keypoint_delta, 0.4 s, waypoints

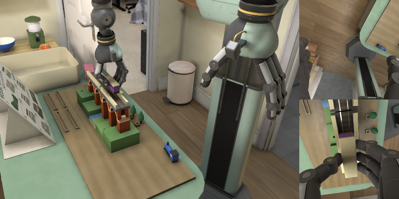R -123 497 921, 7 100 3, 88 -7 47, 17, tips 0 -18 144, 23 17 147, 0 17 147, -23 18 146. L 182 285 491, 0 100 0, -76 0 65, 126, tips 0 76 145, 23 -74 147, 0 -74 147, -23 -74 147. Base. Camera 729, 1 53 85, 100 -2 0

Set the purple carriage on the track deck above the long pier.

R509519488513500507488502494t500519491i500488496m500488496r500489497 L501500500499500500499500500 B500500500
